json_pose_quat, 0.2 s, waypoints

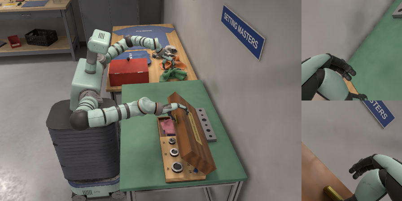R 572 -423 1075, 60 -1 -80, 80 0 60, 59, tips 13 2 104, 18 75 106, 3 72 106. L 603 174 1008, 1 0 -100, -99 16 -1, 40, tips 13 -13 104, 18 -66 105, 3 -65 105. Base. Camera 355 -1307 1847, 6 80 -60, 100 -9 -2
{"right": {"position": [0.572, -0.423, 1.075], "rotation": [0.227, 0.673, 0.668, 0.222], "gripper": 0.059, "thumb": [0.013, 0.002, 0.104], "index": [0.018, 0.075, 0.106], "middle": [0.003, 0.072, 0.106]}, "left": {"position": [0.603, 0.174, 1.008], "rotation": [0.002, -0.649, 0.761, -0.002], "gripper": 0.040, "thumb": [0.013, -0.013, 0.104], "index": [0.018, -0.066, 0.105], "middle": [0.003, -0.065, 0.105]}, "base": [0.000, 0.000, 0.000]}

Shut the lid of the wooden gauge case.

{"right": {"position": [0.570, -0.423, 1.074], "rotation": [0.234, 0.672, 0.664, 0.230], "gripper": 0.081, "thumb": [0.013, -0.013, 0.102], "index": [0.018, 0.084, 0.106], "middle": [0.003, 0.086, 0.106]}, "left": {"gripper": 0.039}}
